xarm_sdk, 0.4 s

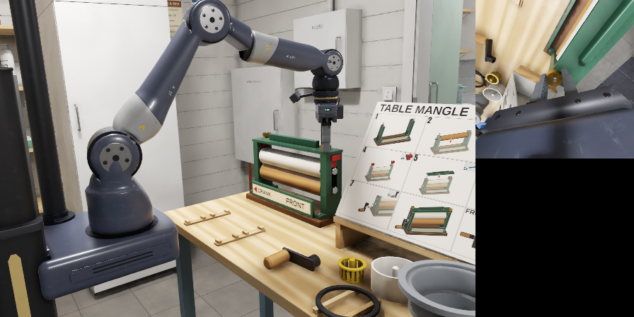R 601 -125 222, -1 0 -100, 65 76 0, 29. Base. Camera -180 -878 430, 53 82 -21, 83 -55 -5
arm.set_servo_cartesian([601.2, -125.3, 222.1, -179.9, -0.4, 139.1])
arm.set_gripper_position(222)
base.move(0.0, 0.0, 0.0)

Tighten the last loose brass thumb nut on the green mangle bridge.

arm.set_servo_cartesian([602.1, -125.2, 222.4, -179.8, -0.1, 83.9])
arm.set_gripper_position(161)
